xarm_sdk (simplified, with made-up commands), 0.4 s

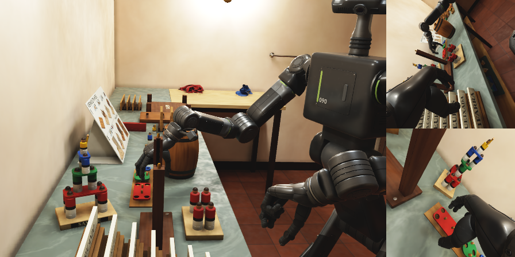R 622 -197 97, 3 -5 -100, 100 1 3, 74, tips 15 2 125, 24 92 125, 6 91 125, -10 40 66, -21 39 59. L 520 342 181, 34 -10 -94, 3 99 -10, 42, tips 15 -18 125, 24 -75 125, 6 -76 126, -10 -40 66, -21 -40 59. Base. Camera 976 889 602, -39 -87 -28, -92 40 5
right.set_servo_cartesian([621.9, -197.0, 96.6, 178.4, 2.8, 90.7])
right.set_gripper_position(656)
right.move_thumb(14.5, 2.5, 124.9)
right.move_index(24.1, 91.7, 125.2)
right.move_middle(6.1, 91.5, 125.5)
right.move_ring(-9.5, 40.0, 65.6)
right.move_little(-21.4, 39.2, 59.3)
left.set_servo_cartesian([519.7, 342.3, 180.7, -173.8, 19.8, -179.6])
left.set_gripper_position(376)
left.move_thumb(14.9, -17.9, 124.6)
left.move_index(24.1, -75.2, 125.4)
left.move_middle(6.1, -75.5, 125.7)
left.move_ring(-9.7, -40.4, 65.8)
left.move_little(-21.1, -39.6, 59.4)
base.move(0.0, 0.0, 0.0)

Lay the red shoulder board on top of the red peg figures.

right.set_servo_cartesian([649.5, -231.6, 78.2, 179.7, 0.3, 75.3])
right.move_thumb(14.6, 2.6, 124.9)
right.move_index(24.0, 91.6, 125.6)
right.move_middle(6.0, 91.6, 125.5)
right.move_ring(-9.5, 40.0, 65.8)
right.move_little(-21.2, 39.1, 58.6)
left.set_servo_cartesian([519.8, 342.6, 181.0, -173.9, 19.8, -179.6])
left.move_thumb(15.0, -17.3, 124.6)
left.move_middle(6.1, -75.6, 125.6)
left.move_ring(-9.8, -40.4, 65.8)
left.move_little(-20.9, -39.6, 59.5)
base.move(0.0, 0.1, 0.0)
